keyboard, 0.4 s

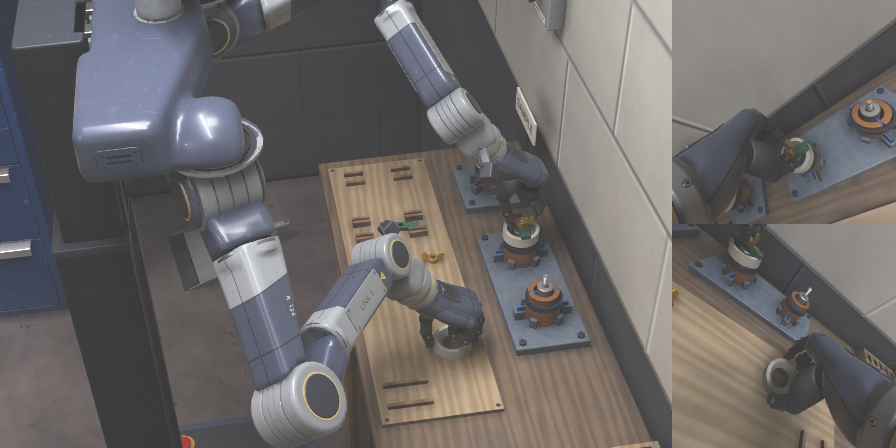R 126 1281 1233, -1 100 5, 99 0 14, 36, tips 15 12 125, 15 82 125, 6 45 65, -10 42 57, -21 41 52. L 254 1197 1426, 0 100 1, -99 0 -15, 12, tips 15 -28 125, 15 -66 126, 6 -44 74, -9 -40 66, -22 -39 59. Base. Camera 1299, -3 64 76, 100 5 0

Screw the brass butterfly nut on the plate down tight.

R> x15 L> r1 e19 x12 thumb 0 -1 -1
